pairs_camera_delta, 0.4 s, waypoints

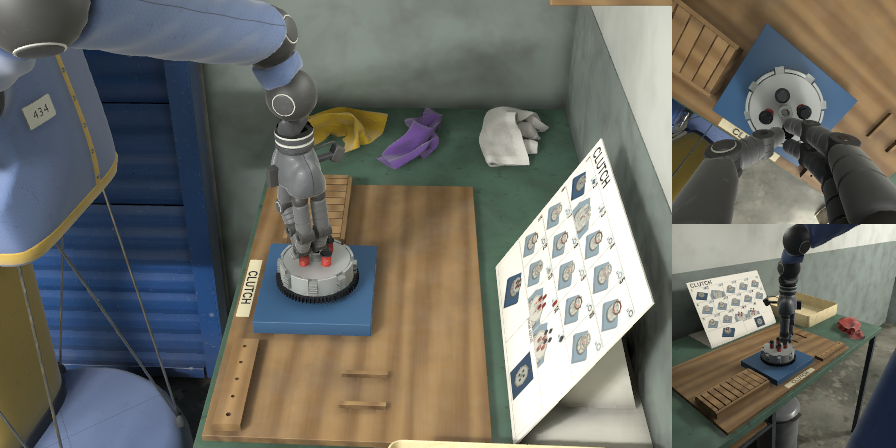R -56 29 1541, 4 83 55, 49 47 -74, 0, tips 0 -10 176, 15 9 178, -15 9 177. Base. Camera 1805, -3 -83 -56

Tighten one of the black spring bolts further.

position x=+4 y=-1 z=+0 rotation rx=+1.5 ry=+38.8 rz=+26.0 thumb thumb_x=+0 thumb_y=+11 thumb_z=-5 index index_x=+0 index_y=-9 index_z=-4 middle middle_x=+0 middle_y=-7 middle_z=-3 | base forward=+0 left=+0 turn_left=+0.0
